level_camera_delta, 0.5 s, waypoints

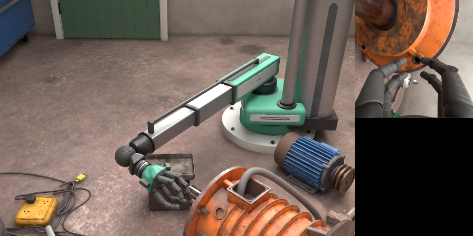R 5 900 1014, 76 24 -60, 26 -96 -6, 28, tips 18 -22 147, 18 22 146, -18 22 146, -18 -22 146. Camera 1184, 0 51 86, 100 1 0

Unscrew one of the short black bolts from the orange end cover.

R511494482460485527499t500500500i500500500m500500500r500500500
